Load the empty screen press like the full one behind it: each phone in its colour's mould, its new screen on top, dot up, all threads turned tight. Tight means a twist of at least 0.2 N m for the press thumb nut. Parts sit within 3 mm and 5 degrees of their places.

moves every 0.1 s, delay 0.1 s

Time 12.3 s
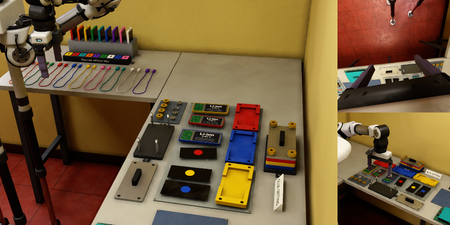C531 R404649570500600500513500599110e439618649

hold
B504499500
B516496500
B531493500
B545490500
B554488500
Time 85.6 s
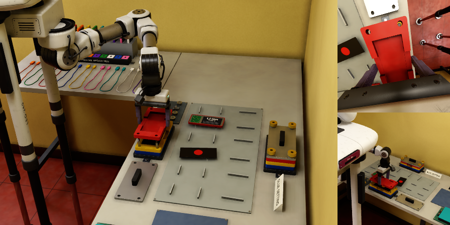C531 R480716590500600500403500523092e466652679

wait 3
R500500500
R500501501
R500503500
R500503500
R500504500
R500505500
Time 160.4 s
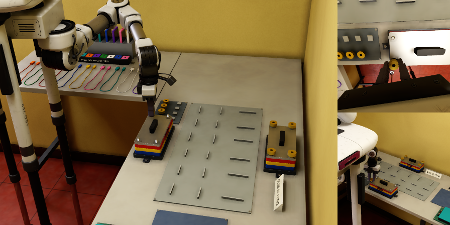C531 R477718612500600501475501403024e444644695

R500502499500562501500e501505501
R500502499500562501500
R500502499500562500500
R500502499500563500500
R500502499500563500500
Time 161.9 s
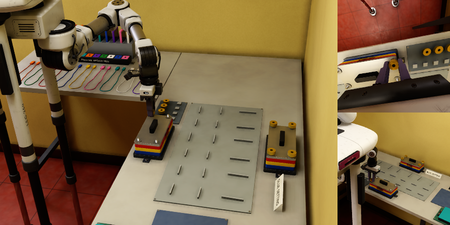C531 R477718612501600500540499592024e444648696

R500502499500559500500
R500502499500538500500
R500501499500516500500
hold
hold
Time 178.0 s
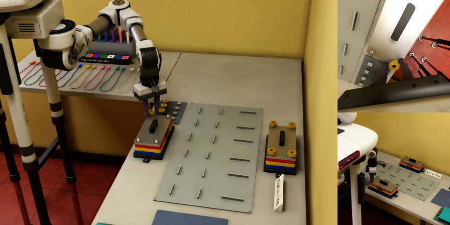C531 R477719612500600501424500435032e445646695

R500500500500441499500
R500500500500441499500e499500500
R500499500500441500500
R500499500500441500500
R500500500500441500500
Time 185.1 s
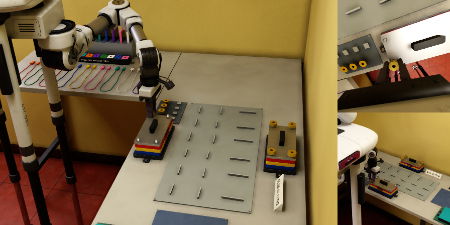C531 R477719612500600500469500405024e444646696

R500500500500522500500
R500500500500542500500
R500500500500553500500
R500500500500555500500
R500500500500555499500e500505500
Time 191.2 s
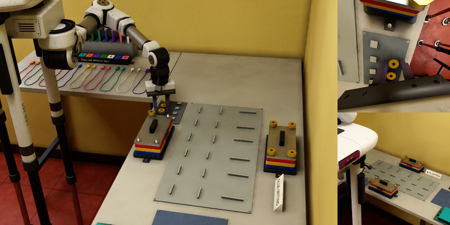C531 R485733640500600500402500483036e426649704

hold
hold
R500500500500500500464
hold
hold
hold
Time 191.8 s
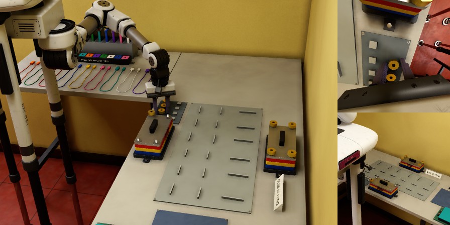C531 R485734640500600500402500483025e426650704

hold
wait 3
R500494500
R500486500500498500500
R500473499500486500500
R500463496500472500500
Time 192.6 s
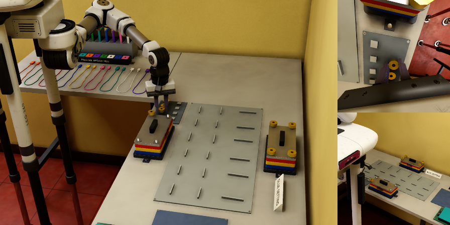C531 R485730640500600500402500480024e425646704

R500460485500459500500
R499464472500452500500
R499477458500451501500
R499488450500453501500
R499495445500455500500
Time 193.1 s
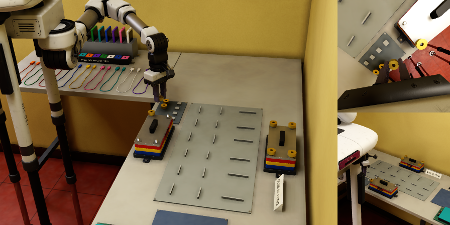C531 R484713627499600500443500418024e436636698

R499497445499456500500
R498497445499456500500
R499497445500456500500
R499497445500457500500
R499497445500457500500e540493458
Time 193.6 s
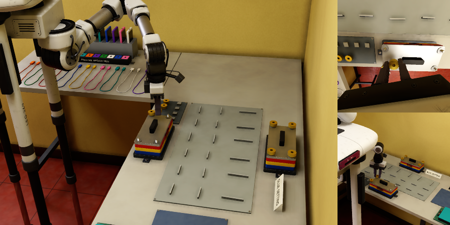C531 R484711598500600500518500402024e459630679

R499497445499457500500e538501457
R500498446499457500500e536510458
R500502452500458500500e531510459
R499506461500462500500
R499510477500473500500
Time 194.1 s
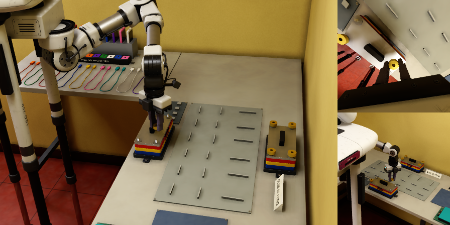C531 R483711571500600500580500441024e476632657

R500512491499485500500
R500509499499494500500
R500503501500498500500
hold
hold
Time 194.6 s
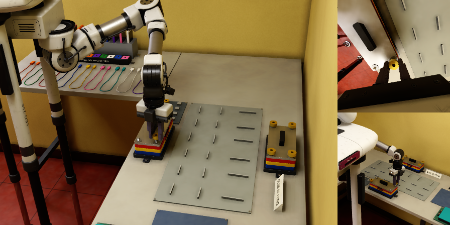C531 R483715567500600499591500458024e478633655

hold
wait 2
R500502500
R500503500
R500504500
R500503499
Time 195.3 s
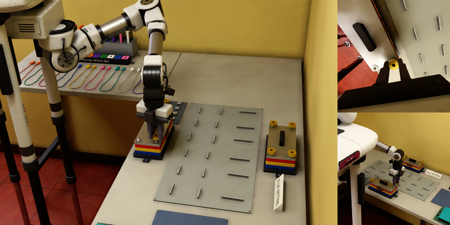C531 R483716567500600499591500458024e478633655

R500503499
R500503500
R500503500
R500503500500504500500
R500502500500524500500
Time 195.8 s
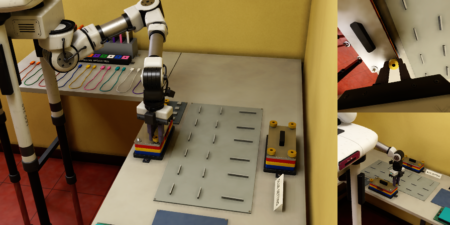C531 R483717567500600499590500456024e478634654

R500502500500546500500
R500502500500559500500
R500502500499562500500
R500502500499562500500
R500502500499562499500
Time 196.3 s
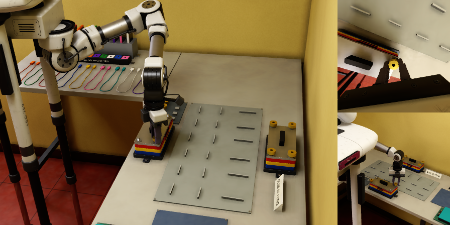C531 R483718567499600500516500401024e479638655

R500502499499562499500
R500502499499562499500
R500502499499562500500
R500502499499562500500
R500502499499562500500
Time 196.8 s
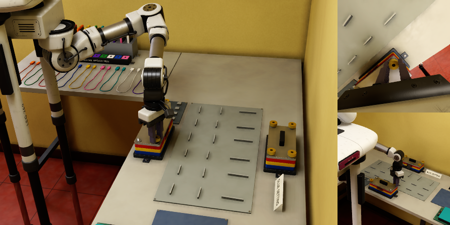C531 R483718567500600500419500441024e479641656

R500502499499562500500
R500502499499562499500
R500502499499562499500
R500502499500562500500
R500502499500562500500
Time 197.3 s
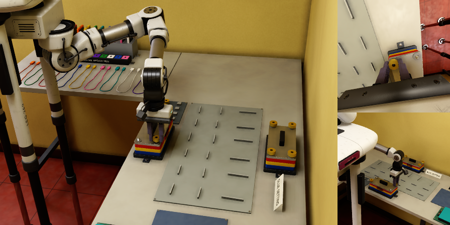C531 R483718567500600500411500545024e480644656

R500502499499562500500
R500502499499562500500
R500502499499562499500
R500502499499562499500
R499502499500562499500e501508501
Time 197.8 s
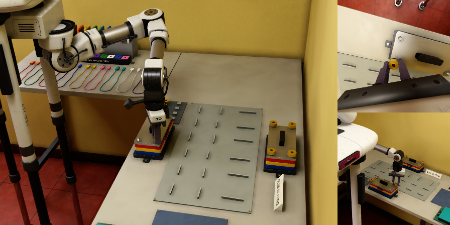C531 R483718567500600500499500600024e480646657

R499502499500562499500
R500502499500562500500
R500502499500562500500
R500502499499562500500
R500502500499558500500
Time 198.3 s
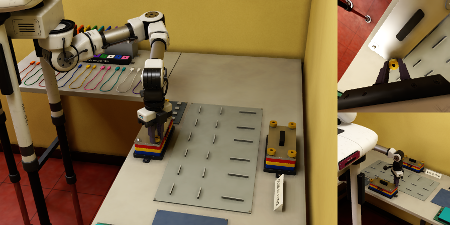C531 R483718567500600500588500547024e480648657

R500502500500537500500
R500501500500515500500
hold
hold
R500502500500501500510
R500502500500501500508
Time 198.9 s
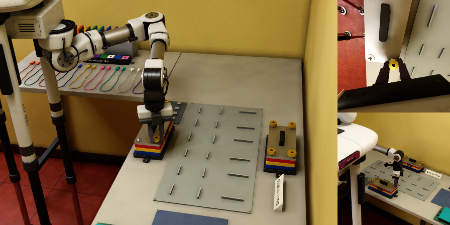C531 R483718567500600499599500516024e480649657

R500502500500500500500
hold
R500500500500496500500
R500499500500477500500
R500499500500455500500
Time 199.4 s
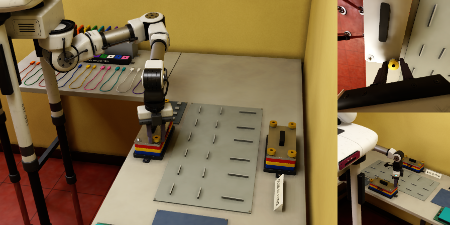C531 R483718567500600499598500521032e480649657

R500500500500444500500
R500500500500441500500e500500500
R500500499500441501500
R500500499500441501500
R500500500500441501500
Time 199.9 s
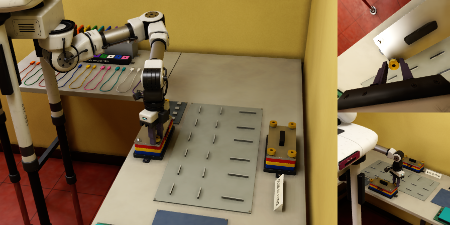C531 R483718567500600499535501594032e480647657

R500500500500441500500
R500500500500441500500
R500500500500441500500
R500500501500441501500
R500500500500441501500e500499500
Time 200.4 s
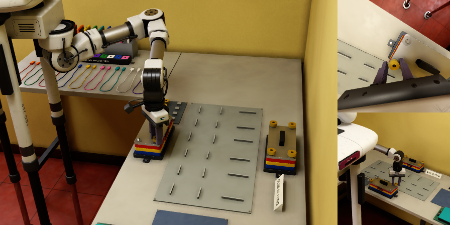C531 R483718567500600500436501577032e480645656

R500500500500441501500
R500501500500441500500
R500501500500441500500
R499500500500441501500
R500499500500441501500
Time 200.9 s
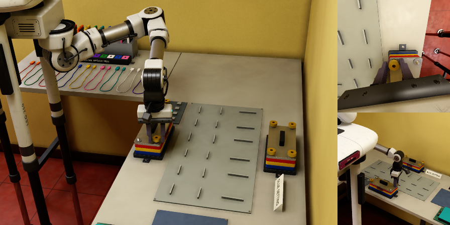C531 R483718567500600499402500482032e480643656

R500500500500441501500
R500500500500441500500e500498498
R500500500501441500500
R500500500501441501500
R500500500500440501500
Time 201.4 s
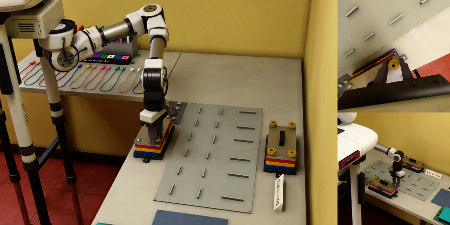C531 R483718567500600500467500405032e479640655

R500500500500440500500
R500500500500441500500
R500500500500442501500
R500500500500445501468
R500500500500464500500
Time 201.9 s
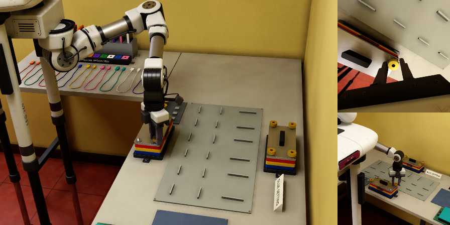C531 R483718567499600499566500425032e479636655

hold
R500500500500498500500
hold
hold
R500500500500504500500
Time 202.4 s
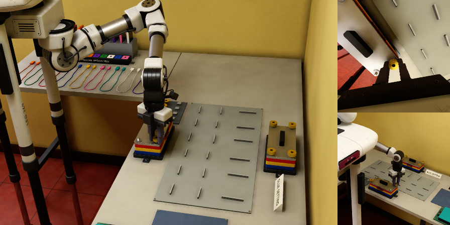C531 R483718567500600499581499441024e479635655

R500500500500523500500
R500500500500545500500
R500500500500557499500
R500500500500559499500
R501500500500559499500e501510502
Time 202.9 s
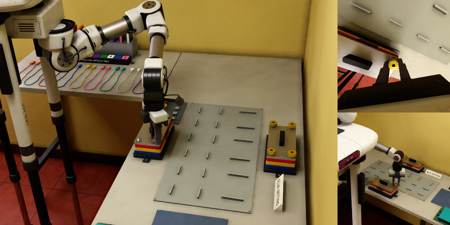C531 R482718567500600499520500402024e479638655

R501500500500560499500
R501500499499560499500
R501500499499559499500
R501500499499559499500
R501500499499559499500
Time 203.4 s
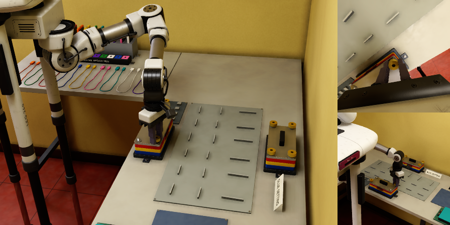C531 R483718567500600500424500435024e479642656

R500500499499560499500
R500500499499560500500
R500500498499559500500
R500500498499559499500
R500500498499560499500
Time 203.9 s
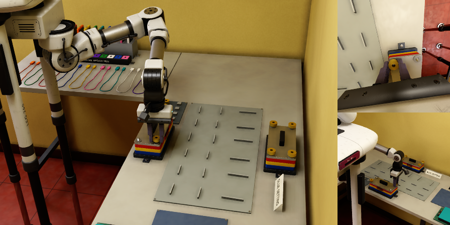C531 R483718567500600500406500534024e480644656

R500500499499560500500
R500500499499559500500
R499500499499559499500
R499500499499560499500
R499500499500560499500
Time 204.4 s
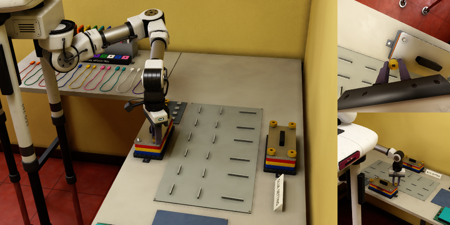C531 R483719567500600500485500599024e480646657

R499500499500559500500
R499500499500559500500
R499500499499560500500
R499500500499560500500
R499500500500559499500
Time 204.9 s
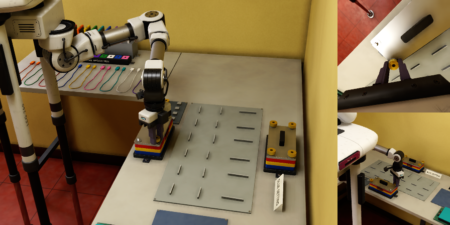C531 R483719567500600499579500561024e480648657

R499500500500555499510
R500500500500536500508
R500500500500515500500
hold
hold
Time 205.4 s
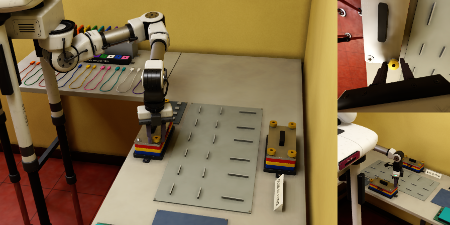C531 R483719567500600499599500512032e480648657

hold
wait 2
R500500500500476500500e500503502
R500500500500453500500
R500500500500442501500
R500500500500441501500
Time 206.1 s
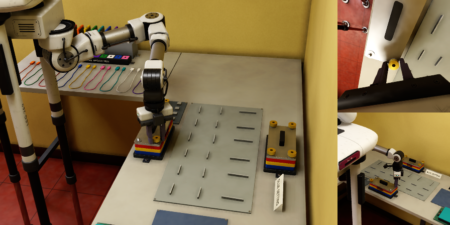C531 R483719567500600499585500552032e480648657

R500500500500441501500
R500500500500441500500
R500500500500441500500
R500500500500441501500
R500500500500441501500e500500500
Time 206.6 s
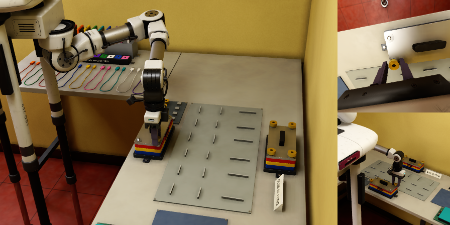C531 R483719567500600499496501600032e480646657

R500500500500441500500
R500500500500441500500
R500500500500441501500
R500500500500441501500
R500500500500441501500
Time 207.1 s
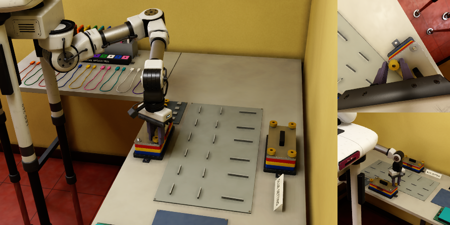C531 R483719567500600499411500546032e480645656

R500500500500441500500
R500500500500441500500e500498499
R499500500500441501500
R500500500500441501500
R500500500501440501500
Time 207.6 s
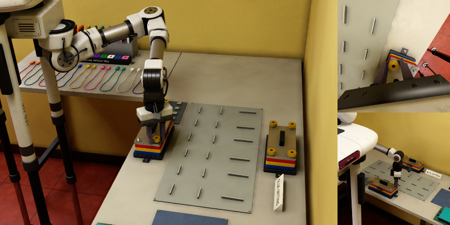C531 R483719567500600499416499445032e480643656

R500500500500441500500
R500500500500441500500
R500500501500441500500
R500500500500441501500
R500500500500441501500
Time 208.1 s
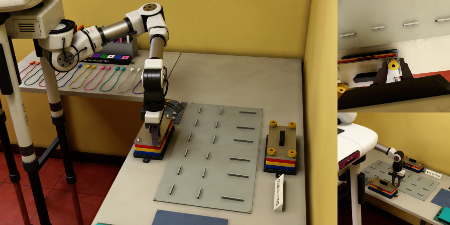C531 R483719567500600499507499400032e479639656

R500500500501441501500e500496498
R500500500501445500468
R500500499500464500500
hold
hold
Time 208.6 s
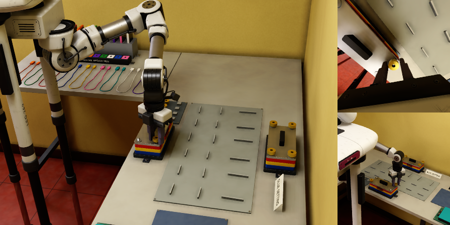C531 R483719567500600499579500439032e479637655

R500500500500500500500
hold
R500500500500504500500
R500500500500524500500
R500500500500545500500
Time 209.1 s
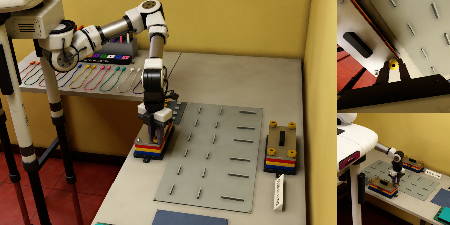C531 R483719567500600499576500435024e479637655

R500500500500556499500
R501500500499558499500
R501500500499559500500
R501500500499559499500
R501500499499559499500
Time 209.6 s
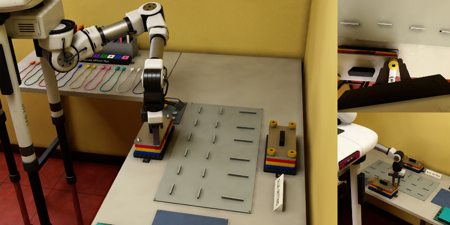C531 R482719567499600500486500401024e479640656

R501500499499559499500
R501500499499560499500
R501500499499560499500
R501500499499559500500e501509500
R500500498499559500500
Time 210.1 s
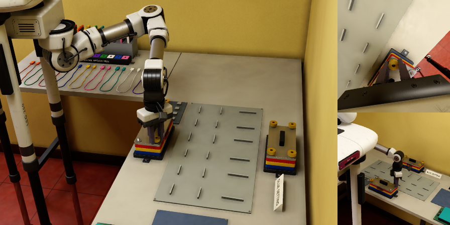C531 R483719567500600500407500464024e480643656

R500500498499559499500
R500500498499559499500
R500500498499559500500
R500500498499559500500
R499500498499560499500
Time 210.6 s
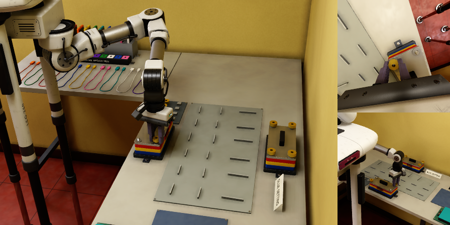C531 R483719567500600500422500563024e480645656

R499500499499560500500
R499500499499559500500
R499500499499559500500
R499500499499559500500
R499500499499559500500
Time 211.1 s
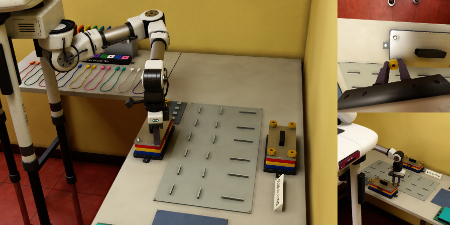C531 R483719567500600500517500599024e480647657

R499500499499559499500
R499500499499559499500e500507501
R499500500499559500500
R499500500500556500510
R500500500500536500508
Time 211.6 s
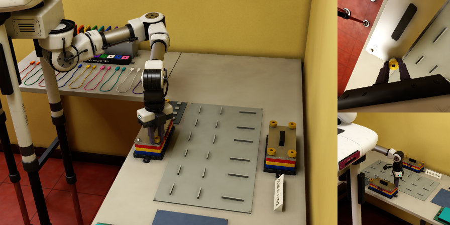C531 R483719567500600499594500534024e480649657

R500500500500514500500
hold
R500500500500500500500
hold
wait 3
R500500500500477500500
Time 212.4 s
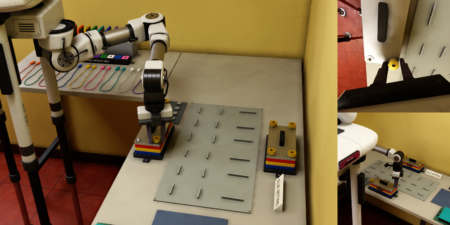C531 R483719567500600499599500513032e480649657

R500500500500453500500
R500500500500442500500
R500500500500441501500
R500500500500441501500
R500500500500441501500e500500499
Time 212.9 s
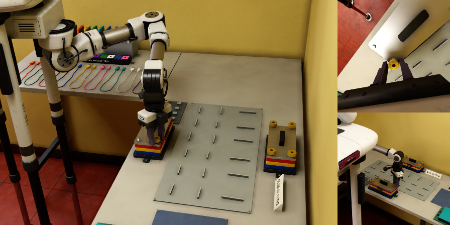C531 R483719567500600499556501583032e480647657

R499500500500441500500
R500500500500441500500
R500500500500441501500
R500500500500441501500
R500500500500441501500
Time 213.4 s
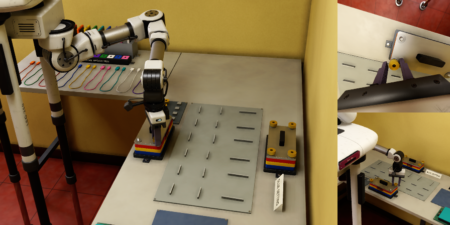C531 R483719567500600499455500590032e480646657

R500500500500441500500e500499499
R500500500500441500500
R500500500500441501500
R500500500500441501500
R500500500501441501500
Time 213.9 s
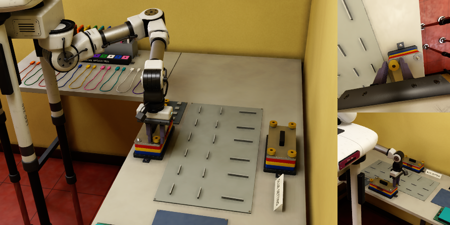C531 R483719567500600499400500505032e480644656

R500500500501441500500
R500500500500441500500
R500500500500441500500
R500500500500440501500
R500500500500440501500e499496501
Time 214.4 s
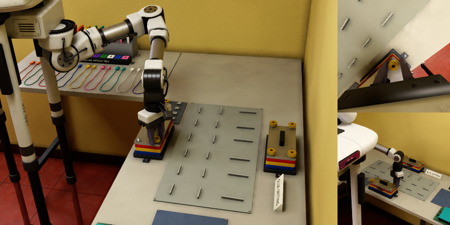C531 R483719567500600500446500416032e480641655

R500500501500441500500
R500500501500441500500
R500500500500441500500
R500500500501441501500e500496498
R500500500500445501468
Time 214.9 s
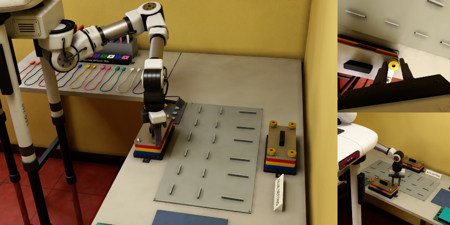C531 R483719567500600499548499412032e479638655

R500500499500465500500
R500499500500486500500
hold
R500500500
hold
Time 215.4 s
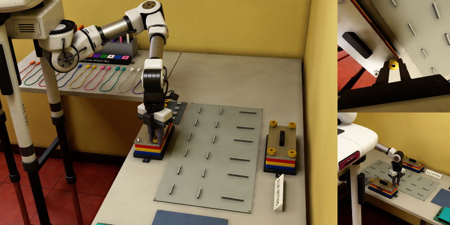C531 R483719567500600499580500439024e479637655

R500500500500504500500
R500500500500524500500
R500500500500545500500
R500500500500556500500
R500500500500559499500
